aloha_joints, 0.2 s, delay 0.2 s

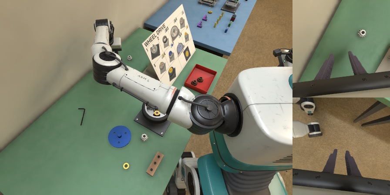R joints 82 63 -84 122 -94 91 -14, 378 -262 64, 0 0 -100, 96 -29 0, 28. L joints 101 62 -114 57 -77 67 -4, 561 572 66, 24 2 -97, 7 -100 0, 50. Torso joints 335. Base. Camera -161 396 730, 57 -1 -82, -2 -100 0
[1.762, 1.089, -1.996, 0.991, -1.341, 1.168, -0.069, 0.39, 1.428, 1.103, -1.465, 2.136, -1.636, 1.586, -0.252, 0.22, 0.335, 0.000, 0.000, 0.000]

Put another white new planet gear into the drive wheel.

[1.764, 1.097, -1.996, 1.001, -1.344, 1.164, -0.067, 0.39, 1.429, 1.096, -1.466, 2.132, -1.637, 1.589, -0.248, 0.21, 0.335, 0.000, 0.000, -0.130]
